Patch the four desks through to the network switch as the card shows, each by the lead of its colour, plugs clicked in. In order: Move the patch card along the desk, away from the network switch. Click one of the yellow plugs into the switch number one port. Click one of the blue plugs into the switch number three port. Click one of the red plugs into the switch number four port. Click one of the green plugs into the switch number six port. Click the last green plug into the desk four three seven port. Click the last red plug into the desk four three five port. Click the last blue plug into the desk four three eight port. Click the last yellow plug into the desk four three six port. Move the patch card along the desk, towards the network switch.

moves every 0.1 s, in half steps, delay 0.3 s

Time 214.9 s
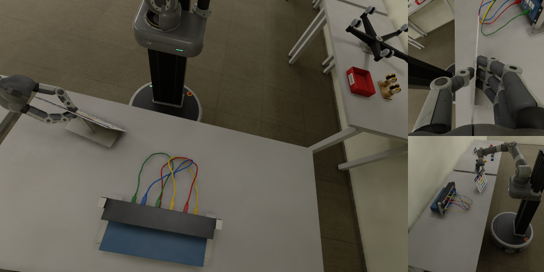C564 R409657336577564499469537413000t500487675i530509677m500509678r470508678e386585426

R557500489500502498500t500513494i500493497m500492497
R553500489500502498500
R548500491500504498500
R544500491e498508502
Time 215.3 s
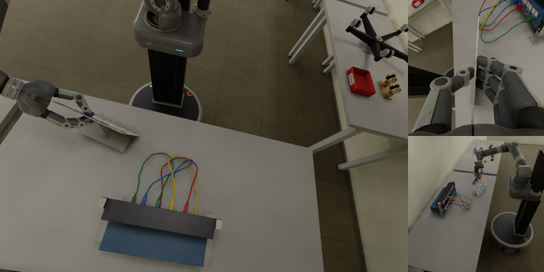C564 R425657332577564497466537413000t500487675i530509677m500509678r470508678e386585428

R538502494
R534502494500502500500
R530500494
R528498496500502498500
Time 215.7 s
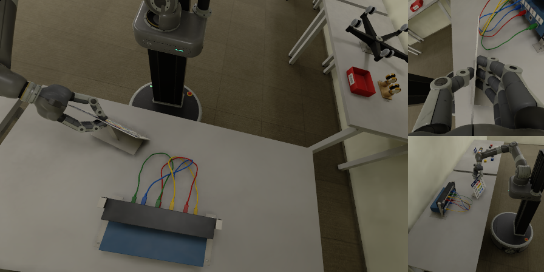C564 R436658330577563496465537414000t500487675i530508677m500509678r470508678e386586428

R522498497
R516500497
R510500497
R504498500
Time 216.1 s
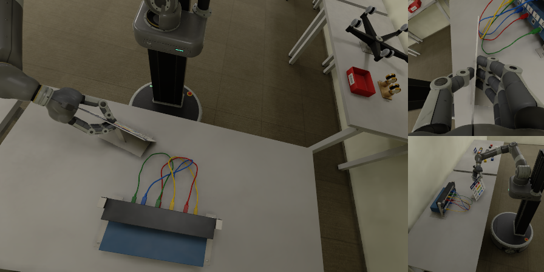C564 R443659329577564495464537414000t500487675i530508677m500509678r470508678e386586427

hold
R500496502
hold
R502500500
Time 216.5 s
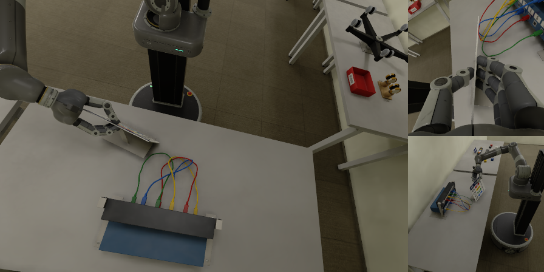C564 R446659328577563495464537414000t500487675i530508677m500509678r470508678e386586426

R506504498
R510506495
R514508495
R516506493e500510492
